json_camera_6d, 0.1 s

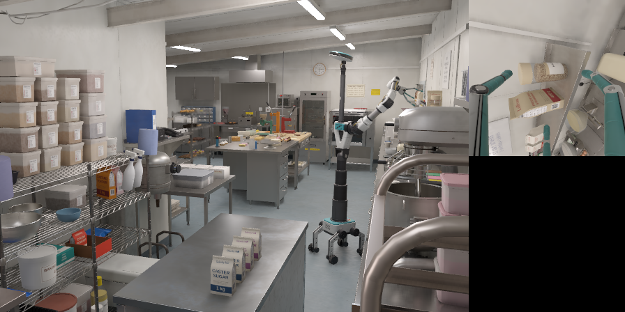R 1867 -594 4518, 88 47 2, -38 68 63, 167, tips 0 -90 200, 78 45 200, -78 45 200. Base. Camera 1199, 0 -99 -16
{"arm": {"position": [1.867, -0.594, 4.518], "rotation": [-0.282, 0.562, -0.778, -0.375, 0.681, 0.628], "gripper": 0.167, "thumb": [0.000, -0.090, 0.200], "index": [0.078, 0.045, 0.200], "middle": [-0.078, 0.045, 0.200]}, "base": [0.000, 0.000, 0.000]}

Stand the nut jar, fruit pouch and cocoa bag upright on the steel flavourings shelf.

{"arm": {"position": [1.836, -0.586, 4.548], "rotation": [-0.129, 0.557, -0.820, -0.476, 0.691, 0.544], "gripper": 0.168, "thumb": [0.000, -0.090, 0.199], "index": [0.079, 0.045, 0.200], "middle": [-0.079, 0.046, 0.200]}, "base": [0.000, 0.000, 0.000]}
